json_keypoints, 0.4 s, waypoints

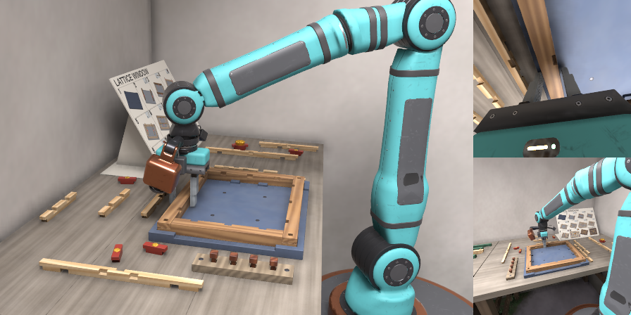R 572 132 830, 0 0 -100, -99 11 0, 38. Camera 398 1089 1264, 5 -95 -32, -100 -7 4
{"arm": {"points": [571.8, 131.9, 950.0, 600.2, 128.9, 830.0, 542.9, 135.2, 830.1]}}

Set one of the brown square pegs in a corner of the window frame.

{"arm": {"points": [570.5, 133.9, 969.6, 599.0, 130.7, 849.6, 541.8, 136.9, 849.6]}}
